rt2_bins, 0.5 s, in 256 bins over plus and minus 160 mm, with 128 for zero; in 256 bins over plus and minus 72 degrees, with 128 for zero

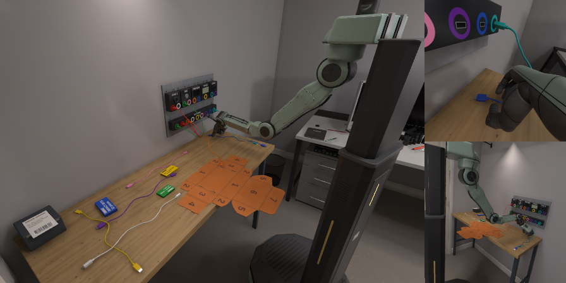R 827 64 21, 39 21 -90, 48 -88 1, 16, tips 22 31 128, 23 81 130, 8 53 90, -14 49 79. Base. Camera -363 879 689, 74 -50 -45, -56 -83 0

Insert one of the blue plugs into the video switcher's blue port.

0 146 133 115 129 128 149 246 129 136 126 129 119 125 128 128 126 128 128 126 128 128 128
